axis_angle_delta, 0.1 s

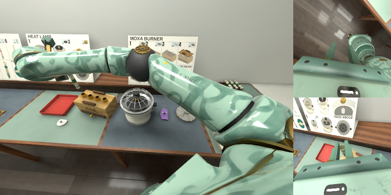R 715 56 271, 85 -11 -52, -13 -99 0, 16. L 385 366 259, 0 2 -100, -20 -98 -1, 38. Base. Head -32 45. Camera 165 -42 506, 60 -37 -70, -52 -85 0

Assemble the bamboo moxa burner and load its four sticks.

right position: -0.2 0.0 -1.1; gripper: 0.0
left position: 0.0 -0.1 0.0
base: 0.0 0.0 0.0
head: 0.1 0.0
